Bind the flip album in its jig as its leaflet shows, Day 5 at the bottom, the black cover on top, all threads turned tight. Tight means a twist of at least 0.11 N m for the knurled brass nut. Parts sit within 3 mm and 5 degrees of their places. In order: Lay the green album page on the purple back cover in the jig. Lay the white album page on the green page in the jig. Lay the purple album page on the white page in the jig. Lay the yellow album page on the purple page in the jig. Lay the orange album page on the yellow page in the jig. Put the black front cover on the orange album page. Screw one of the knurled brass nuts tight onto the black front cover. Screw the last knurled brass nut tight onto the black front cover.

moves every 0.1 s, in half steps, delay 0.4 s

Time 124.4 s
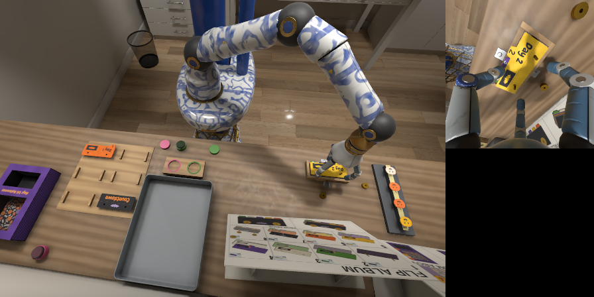C561 R591669321500600500488500401088t500461647i550532647m450532647e540574376

R369500516i496497500m504497500
R369500513i496497500m504497500
R369500514i497498500m503498500
R371500515
R369500515
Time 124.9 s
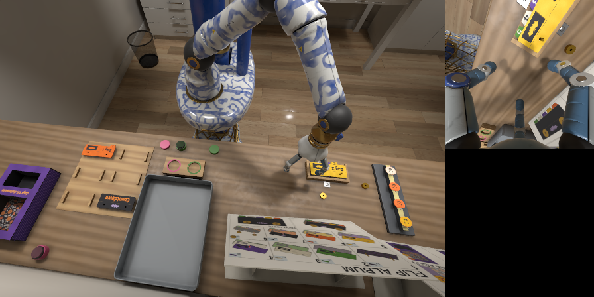C561 R559664324501600499488499401096t500447647i550529647m450529647e523553381

R369500514
R371500513
R371500515502500502500e448480501
R369500515e452484501
R369500514
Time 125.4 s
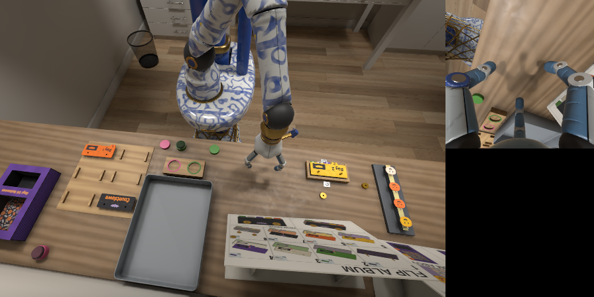C561 R525664327501600499488499401091t500447647i547527647m453527647e505543382

R369500514
R369500514
R371502515
R369502514
R369500514
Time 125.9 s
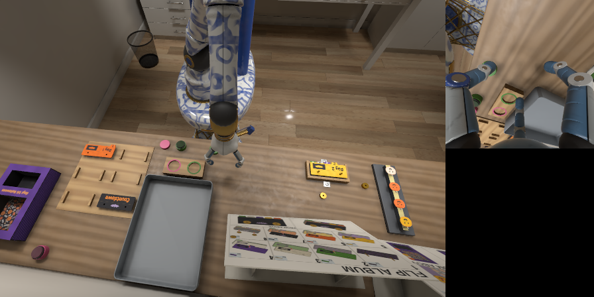C561 R491665330501600499488500401091t500447647i546527647m453527647e491539382

R369500514
R369502515502500502500e464512465
R369502514e462516460
R369500514e456518460
R369500515e448520461
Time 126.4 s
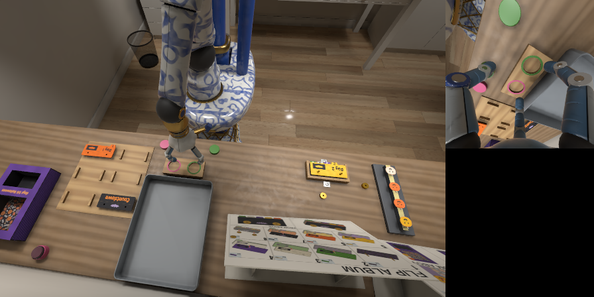C561 R458665333501600499488499401091t500447647i546527647m453527647e479539378

R369500515500498502500e442524462
R369502514e438528462
R369502514e434532465
R369500515e430536469
R371500515
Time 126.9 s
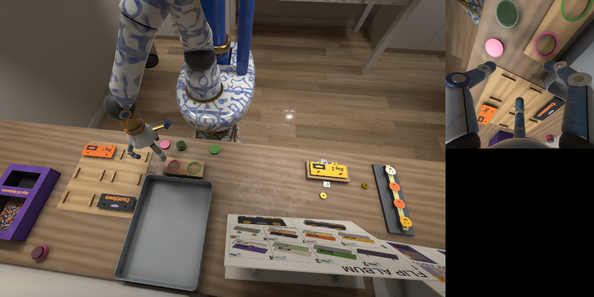C561 R424665336501600500488500401091t500447647i546527647m453527647e467544368

R373500515
R377504515
R385510514
R414530509
R446548504
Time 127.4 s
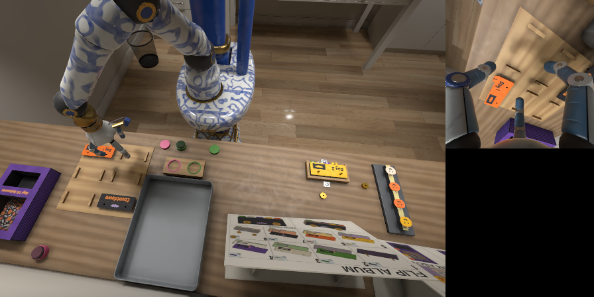C561 R390665339501600500489500401091t500447647i546527647m453527647e447554360

R476548500
R492536501
R500518500
hold
hold
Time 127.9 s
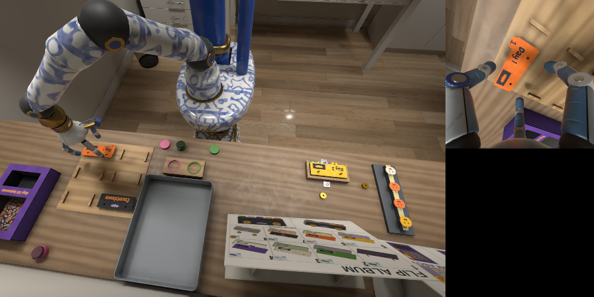C561 R368671341501600500489500401091t500447647i546527647m453527647e433564357

hold
hold
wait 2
R502512500
R502524502e495514490
R500528502
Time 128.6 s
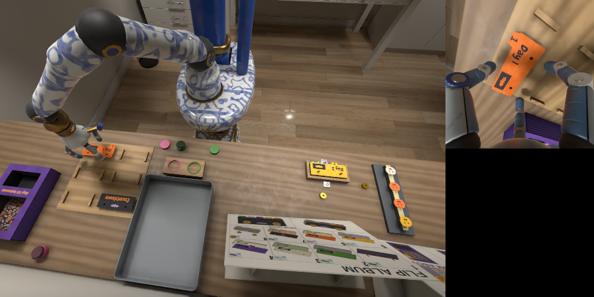C561 R367675341500600500489500401091t500447647i546527647m453527647e431566357

R500522502
hold
R502504500
R500500500
R500500500
hold
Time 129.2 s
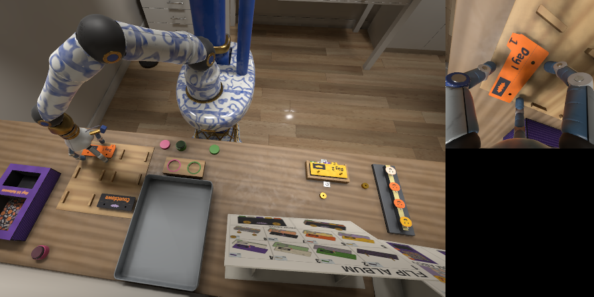C561 R367681342500600500489500401091t500447647i546527647m453527647e430569355

hold
R500498500
R500496500
hold
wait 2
Rt500509500
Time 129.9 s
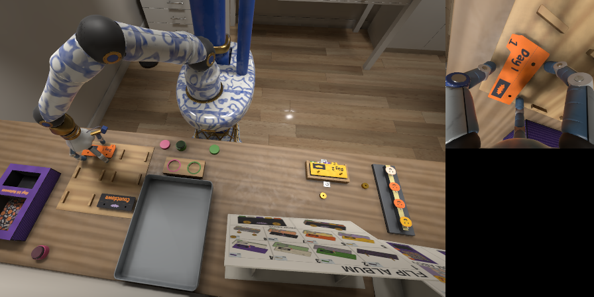C561 R367681342500600500489500401091t500447647i546527647m453527647e430569355

hold
Rt500509500
Rt500507500
Rt500507500
Rt500507500
Rt500507500
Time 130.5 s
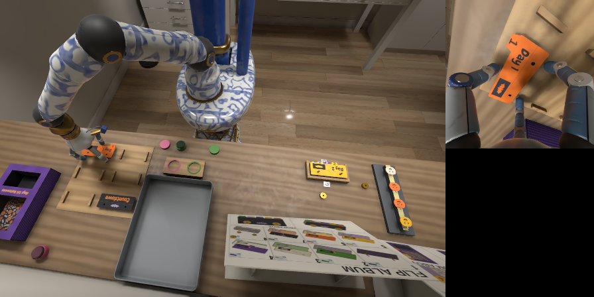C561 R367681342500600500489500401085t500455647i546527647m453527647e430569355

Rt500507500
Rt500507499
Rt500509498
Rt500510498
Rt500510497
